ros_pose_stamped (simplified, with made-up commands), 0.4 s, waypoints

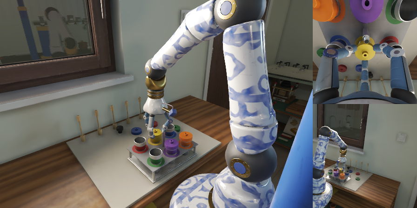R 418 -1 108, -1 2 -100, 48 88 1, 43, tips 0 -29 145, 26 15 145, -25 15 145. Base. Camera -76 410 522, 69 -59 -42, -65 -76 0
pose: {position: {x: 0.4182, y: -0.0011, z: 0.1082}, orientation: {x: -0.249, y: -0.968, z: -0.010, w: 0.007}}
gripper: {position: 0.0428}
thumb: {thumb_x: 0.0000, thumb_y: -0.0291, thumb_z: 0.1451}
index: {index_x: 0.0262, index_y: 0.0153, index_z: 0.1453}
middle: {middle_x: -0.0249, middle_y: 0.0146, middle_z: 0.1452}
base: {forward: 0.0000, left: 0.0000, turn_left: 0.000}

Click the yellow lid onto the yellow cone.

pose: {position: {x: 0.4180, y: -0.0010, z: 0.1075}, orientation: {x: -0.249, y: -0.969, z: -0.008, w: 0.009}}
gripper: {position: 0.0467}
thumb: {thumb_x: 0.0000, thumb_y: -0.0312, thumb_z: 0.1455}
index: {index_x: 0.0274, index_y: 0.0167, index_z: 0.1454}
middle: {middle_x: -0.0268, middle_y: 0.0162, middle_z: 0.1455}
